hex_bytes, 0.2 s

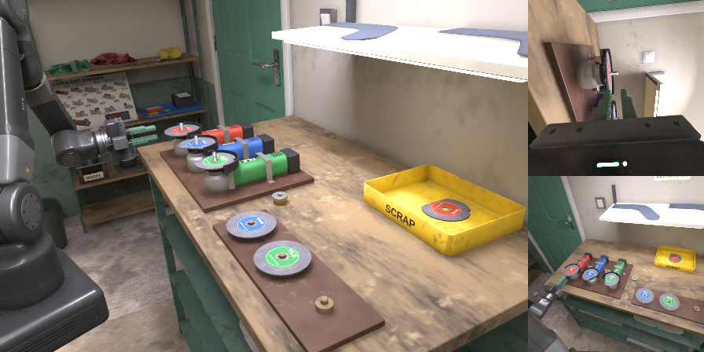R -346 363 1137, 89 0 45, 0 -100 0, 16. Base. Camera 474, -3 42 91, 100 7 0

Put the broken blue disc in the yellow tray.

61E9617F6800800800DA2800800800
